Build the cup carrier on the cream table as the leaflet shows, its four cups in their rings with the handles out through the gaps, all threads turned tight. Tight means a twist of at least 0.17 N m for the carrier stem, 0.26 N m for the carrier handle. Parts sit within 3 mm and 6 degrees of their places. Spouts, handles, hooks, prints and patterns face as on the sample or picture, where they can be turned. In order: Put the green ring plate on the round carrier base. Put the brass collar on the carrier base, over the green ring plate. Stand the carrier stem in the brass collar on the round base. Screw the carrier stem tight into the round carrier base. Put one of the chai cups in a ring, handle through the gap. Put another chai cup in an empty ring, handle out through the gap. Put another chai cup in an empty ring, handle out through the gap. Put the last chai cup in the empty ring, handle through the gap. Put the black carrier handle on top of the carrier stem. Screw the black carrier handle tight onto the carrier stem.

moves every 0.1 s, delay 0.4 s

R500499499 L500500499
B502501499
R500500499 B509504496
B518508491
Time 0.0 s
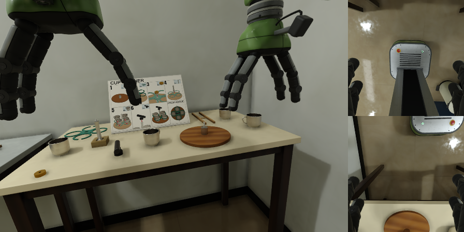C515 R550518336500600500402500479126t518426647i518574647m482574647r482426647e545481263 L472507305500600500598500522126t518574647i518426647m482426647r482574647e447469236

L498500502 B528511487
B537514483
B545517479
B551520476
B555522474
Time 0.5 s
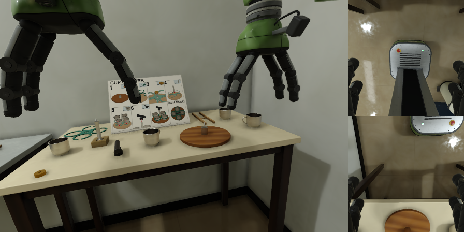C515 R549517339500600500402500481126t518426647i518574647m482574647r482426647e542481268 L470507310499600500598500519126t518574647i518426647m482426647r482574647e444469243

B558523472
B561524471
B562524471
B561523472
B559522472
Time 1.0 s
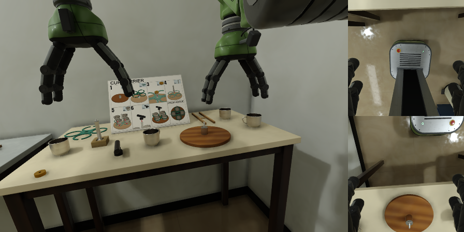C515 R542518360500600500401500489126t518426647i518574647m482574647r482426647e530481288 L461507338500600500599500511126t518574647i518426647m482426647r482574647e430469272

B554521474
B549519477
B542517480
B534514484
B525511487
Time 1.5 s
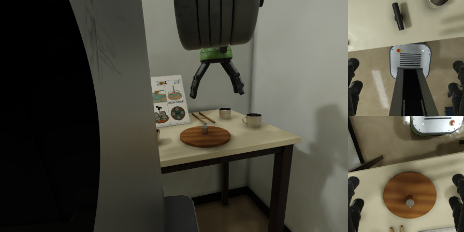C515 R537518384500600500400500500126t518426647i518574647m482574647r482426647e518481313 L454507370500600500600500501126t518574647i518426647m482426647r482574647e416469308

B517507492
hold
hold
hold
hold
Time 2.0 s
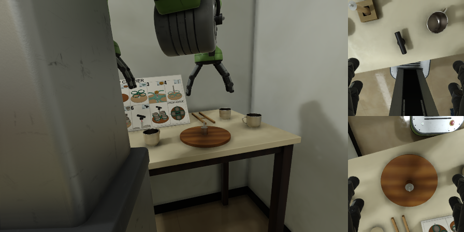C515 R535518396500600500400500505126t518426647i518574647m482574647r482426647e512481327 L452507387500600500600500495126t518574647i518426647m482426647r482574647e411469327

hold
hold
hold
hold
hold
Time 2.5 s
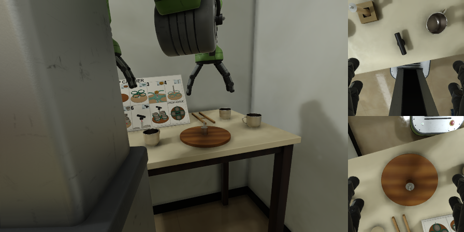C515 R536518395500600500400500505126t518426647i518574647m482574647r482426647e512481327 L452507386500600500600500495126t518574647i518426647m482426647r482574647e411469327

hold
hold
R500504499e500504500 L500504499e500504500
R500512500e500512500 L500512499e500512500
R499520500e500520500 L499520500e500520500
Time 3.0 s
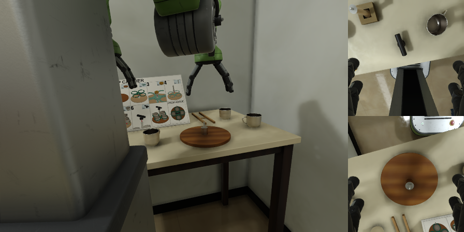C515 R535518396500600500400500505126t518426647i518574647m482574647r482426647e512481328 L452507387500600500600500495126t518574647i518426647m482426647r482574647e411469327

R499525499e500525500 L500525500e500525500
R500527499e500527499 L500528499e500527500
R500526499e500526500 L500526499e500526500
R500521499e500522500 L500521499e500522500
R500514499e501517501 L500514499e501517501
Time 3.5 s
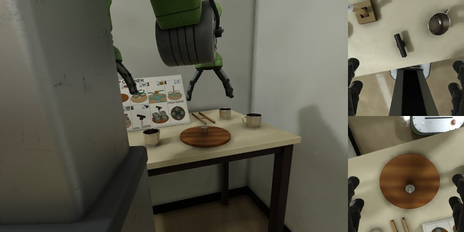C515 R535525396500600500400500505126t518426647i518574647m482574647r482426647e512488327 L452515387500600500600500495126t518574647i518426647m482426647r482574647e411476327

Le500509500
hold
hold
hold
hold
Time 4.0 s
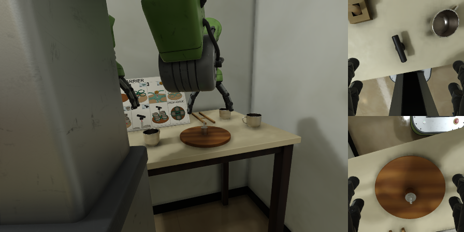C515 R535535396500600500400500505126t518426647i518574647m482574647r482426647e512498328 L452524387500600500600500495126t518574647i518426647m482426647r482574647e411486327

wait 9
L493501502500498500500t500496500i500504500m500504500r500496500
L485503506500496500500t500490500i500510500m500510500r500490500
L477505510500493500500t500488500i500512500m500512500r500488500e502507504
L471506512500491500500t500490500i500511500m500511500r500489500
L465507516500489500500t500493500i500511500m500511500r500489500
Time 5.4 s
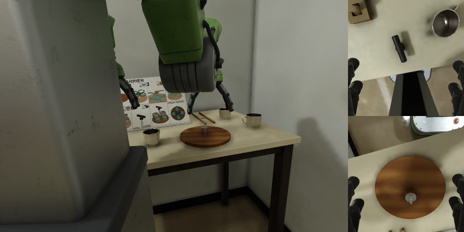C515 R535535396500600500400500505126t518426647i518574647m482574647r482426647e512498328 L451524388500600500600500496126t518573647i518427647m482427647r482573647e411486327

L459508518501488501500t500495500i500511500m500511500r500489500
L453510521501486501500t500495500i500511500m500511500r500489500
L447511524500484501500t500494499i500511499m500511499r500489499
L444512525500483501500t500493500i500511495m500511495r500489495
L442512526501483501500t500492500i500512490m500512490r500488490
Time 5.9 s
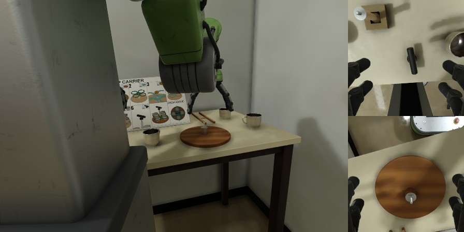C515 R535535396500600500400500505126t518426647i518574647m482574647r482426647e512498328 L438528399500600499599500513097t518558647i518445647m482445647r482555647e413489330

L442512526501482501500t500491499i500513485m500513485r500487485
L442512527501482501500t500491496i500507491m500507491r500493491
L443512529501483501500t500491491i500503493m500503493r500497493
L445512531501483501500t500491488i500502497m500502497r500498497
L449511535501482501500t500489490i500502499m500502499r500497499
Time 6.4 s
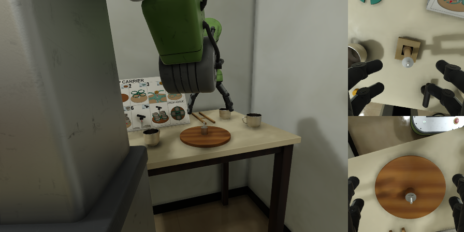C515 R535535396500600500400500505126t518426647i518574647m482574647r482426647e512498328 L413534419500600499591500542066t518547647i518465637m482465637r482535637e413493345

L453512540501482501500t500486497i500514494m500514494r500486494
L462515542501484501500t500501501i500501500m500501500r500499500
L473519539501485501500t500502497i500497501m500497501r500503501
L484525529502487502500t500503496
L492529517502489502500
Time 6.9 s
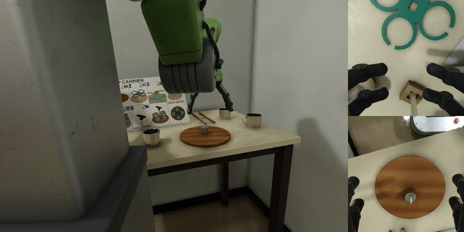C515 R535535396500600500400500505126t518426647i518574647m482574647r482426647e512498327 L391541442501600498574500568042t518529634i518472630m482472630r482528630e405492369

L498527507502493501500i500499500m500499500
L500520502501496501500
L501511500501498501500
hold
hold
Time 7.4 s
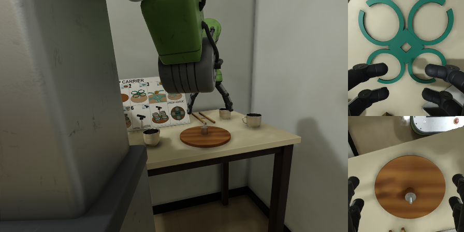C515 R535535396500600500400500505126t518426647i518574647m482574647r482426647e512498327 L385553457500600499558501581046t518531631i518469631m482469631r482530631e402491381

hold
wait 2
L501499499
L501498499
hold
hold
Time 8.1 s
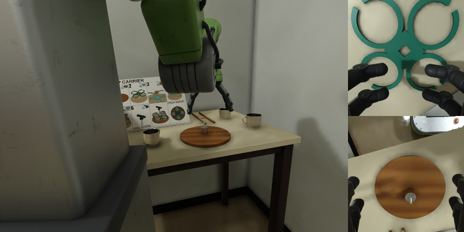C515 R535535396500600500400500505126t518426647i518574647m482574647r482426647e512498327 L385557457500600500556500583045t518531631i518469631m482469631r482530631e402493382

hold
L506502496
L511506493
L512512492
L509517494
L506519496
L502518498
